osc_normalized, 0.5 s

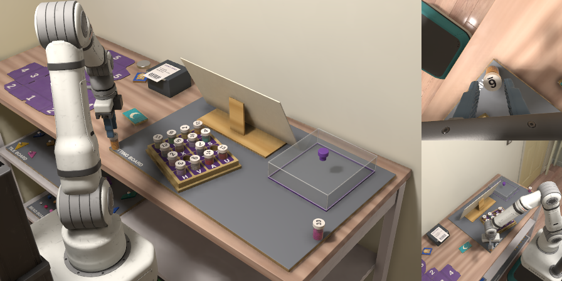R 356 297 83, 0 -1 -100, 76 65 0, 35. Base. Camera -397 -885 996, 57 58 -58, 68 -73 -5

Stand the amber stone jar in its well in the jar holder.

[0.006, 0.006, -0.103, 0.000, 0.000, 0.000, 0.36, 0.000, 0.000, 0.000]
